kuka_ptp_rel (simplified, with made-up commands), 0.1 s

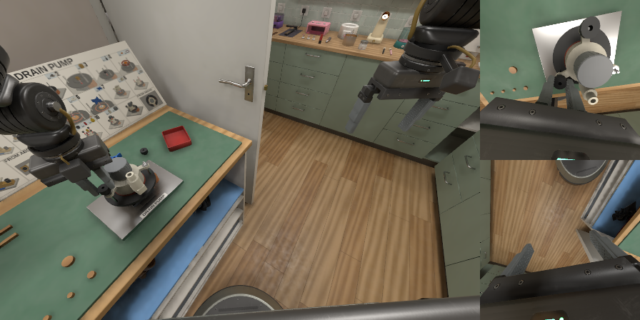R joints -29 140 53 117 -77 42 157, 425 -318 1125, 0 0 -100, 0 100 0, 110. L joints 137 46 -125 136 -69 23 26, 387 307 1002, 0 0 -100, 52 -85 0, 23. Torso joints 667. Camera 129 -5 1361, 67 -4 -74, -6 -100 0

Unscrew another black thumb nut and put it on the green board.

R: PTP_REL {A1 -0.04, A2 0.06, A3 0.01, A4 -0.04, A5 0.02, A6 0.00, A7 0.02}
L: PTP_REL {A1 0.01, A2 0.04, A3 -0.07, A4 -0.01, A5 0.02, A6 -0.07, A7 13.14}
L: GRIP(18.9)
